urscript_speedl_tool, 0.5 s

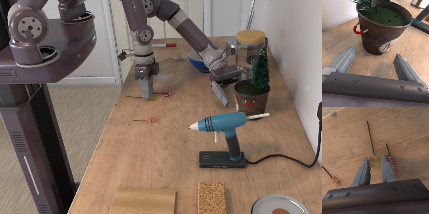R -92 588 1069, -1 100 -1, 27 1 96, 28. L 219 586 988, 37 45 -82, -91 0 -41, 94. Camera 614, -4 52 85, 100 8 0

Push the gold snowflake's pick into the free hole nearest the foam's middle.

speedl(in_tool([0.037, -0.001, -0.001, -0.02, 0.01, 0.00]), a=5) # right
rq_move(180) # right
speedl(in_tool([0.000, 0.000, 0.001, 0.00, 0.00, 0.00]), a=5) # left
rq_move(0) # left
